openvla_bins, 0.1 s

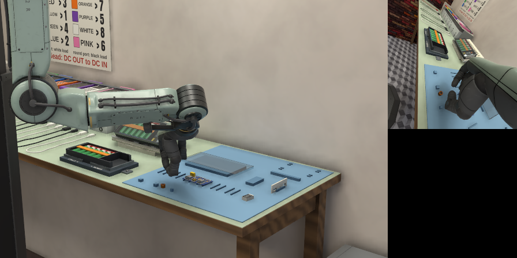R -63 110 1621, -3 93 38, -24 -37 90, 4, tips 22 40 128, 24 73 130, 8 53 89, -14 48 79. Camera 596, 0 -96 -28

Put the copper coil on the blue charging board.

128 128 128 128 128 128 9 128 128 128 128 128 128 128 128 128 128 128 128
